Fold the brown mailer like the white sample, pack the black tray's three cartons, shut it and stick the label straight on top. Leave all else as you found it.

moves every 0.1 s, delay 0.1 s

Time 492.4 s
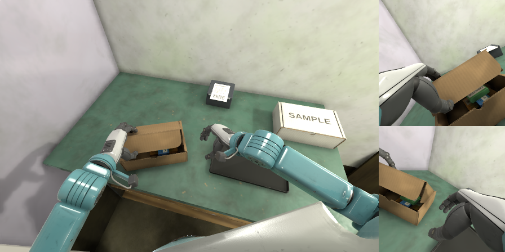C553 R516626327457590502486491599055t515512625i521581625m504582625e602599265 L456621327519585548513546412059t516482624i522409625m505407625e421610218 E485552

L499502501504500501500t500496500i499504500m499503500
Lm500503500
L500501501500500500500
Lt500496499i500504500m500503500
Lm500503500
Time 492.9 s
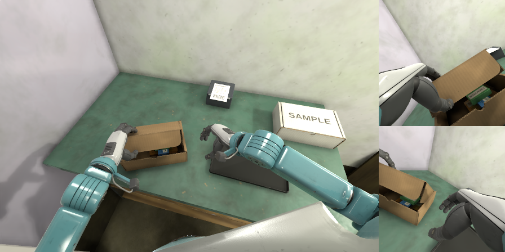C553 R516626327457590502486491599055t515512625i521581625m504582625e602599265 L456621327519583552513550415055t516480624i521411625m504409625e422611217 E485552

L500501499i500504500m500503500
L500504497501499500500i500504500m500503500
L500507495503498500500t499497500m500503500
L501509493504498501500i500504500m500503500
L501510494504498501500m500503500
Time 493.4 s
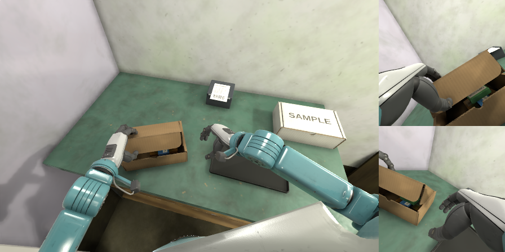C553 R516626327457590502486491599055t515512625i521581625m504582625e602599265 L456623326518582555514553416051t515478624i521412625m504410625e425611212 E485552

L501510495504499501500i500504500m500504500
L501510496504500501500t500497500
L500509496502500500500
L500508497i500504501m500504500
hold
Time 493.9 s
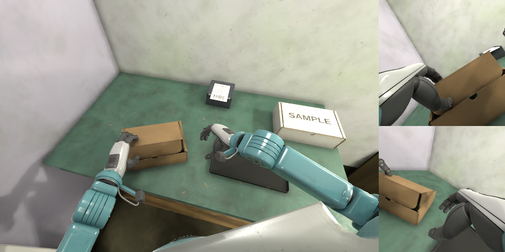C553 R516626327457590502486491599055t515512625i521581625m504582625e602599265 L457627324516579559514558420048t515476624i521414625m505412625e429612207 E485552

Lt501497499
hold
hold
R504495515506505499500t500504500i500496500m500496500 L501500497493498501500t500499500i500501500e494500507
R509491530511510497500t500509500i500490500m500491500 L501500495485497502500t500500501m500501500
R511491535513513496500t500512500i500488500m500488500 L501500495481497501500t500502500i500499500m500499500
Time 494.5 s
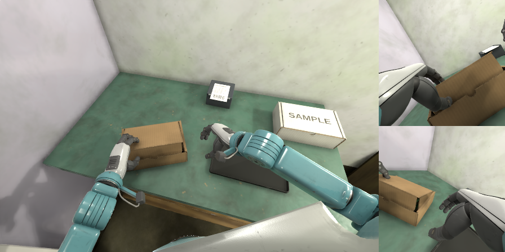C553 R517624332458591509490486599051t515513625i521579625m504580625e600600265 L457628323514583554515552416045t516474623i522416626m505413625e427611210 E485552

R511493534514513496500t500511500i500490500m500489500 L502500495480498500500t500503500i500498500m500498500
R510495532514513496500t500508498i500495499m500498499 L502500496480498500500t500503500i500497500m500498500
R510496531514513496500t500500499i500499500m500499500 L502500496480499501500t500504500i500497500m500499500
R509498529514514496500t500501500i500499500m500499500 L502501497481499502500m500499500
R508499528514514496500t501512497i500491498m500494499 L502503498482499504500i500499500m500501500e501497532
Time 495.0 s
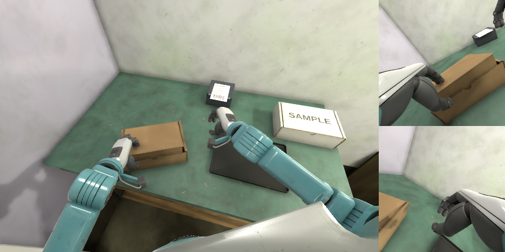C553 R523621350471587539511462592029t515525624i521568625m504570625e589606263 L458628319511597523518521404054t516478624i522412626m505407625e428612224 E485552

R507500526514513496500t500499500i500499500m500499500e476509498 L502507499484499504500i500502500e495495530
R508501524514513495500t500502500i500499500m500499500e477508499 L501509499488500504500i500503500e496495522
R507503522514513496500t500509498i500494499m500496499e474508498 L500511499492500503500i500504500m500503500
R506504520514513496500t500500501i500499500m500499500e473507499 L500510500495500502500i500504500m499503500
R505507518514513496500t499496501i500503501m500501501e473506501 L500507500m499504500
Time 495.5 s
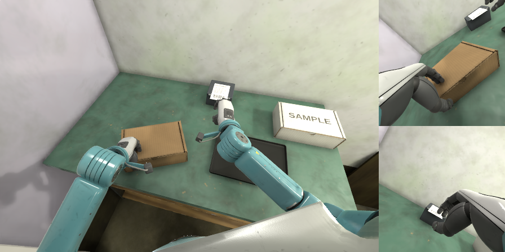C553 R528622364490576565528440575015t516533622i521562624m504565624e576610263 L458632318505600502518501402054t516480624i522415626m505407625e427610234 E485552

R504510516514513495500t499492502e474504505 L500504499
R503512516514513496500e480500515 L499501499
R504513517513513496500e482497523 L499496500499500498500i500501500m500503501
R506513521512511496500 L499487502
R506514524509508497500 L497478505500502498500t500503501e491494514
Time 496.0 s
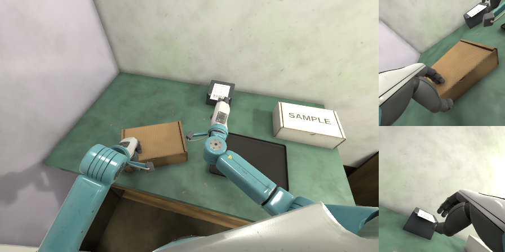C553 R531627374512558581538422550025t515527624i521567625m504567625e565610271 L458631318505600501518500402051t516480624i522417626m504410625e427610235 E485552

R508515528505505499500 L490479511500508502500t500509501i500499500e481490520
R509515529 L483485515499513506500t500510501m500501500
R506510519 L487493511499510505500i500498500m500503500
Lt500504500m500504500
R501500500 L500499500m500504500
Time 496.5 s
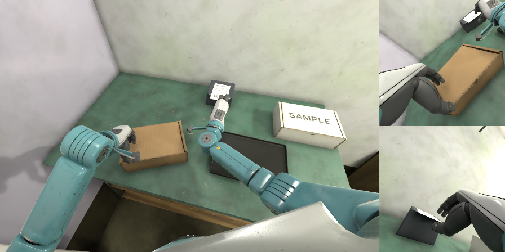C553 R535633386518552584539418542026t515527624i521567625m504567625e559607280 L453624323500600499504499400061t515489625i522416626m504412625e420606242 E485552

hold
hold
Lt500501500
hold
L501501499
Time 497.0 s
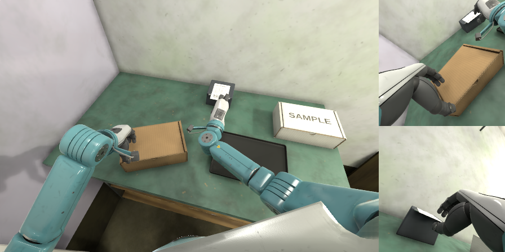C553 R535633386518552584539418542026t515527624i521567625m504567625e559607280 L453623323500600499504499400061t515491625i522415626m505415625e420606243 E485552

hold
hold
hold
R500503507
R500506514
R500505516
